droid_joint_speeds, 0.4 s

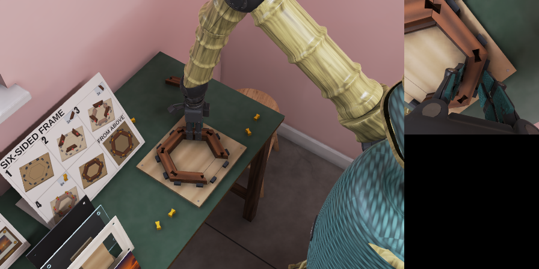R joints 132 5 -12 116 20 -17 -45, 639 -351 42, 0 0 -100, 26 -97 0, 41. Torso joints 655. Base. Camera 291 537 1314, 20 -56 -81, -94 -34 0

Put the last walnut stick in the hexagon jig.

[0.07, -0.04, -0.03, 0.02, 0.04, -0.06, -0.02, 0.53, 0.001, 0.000, 0.000, 0.000]
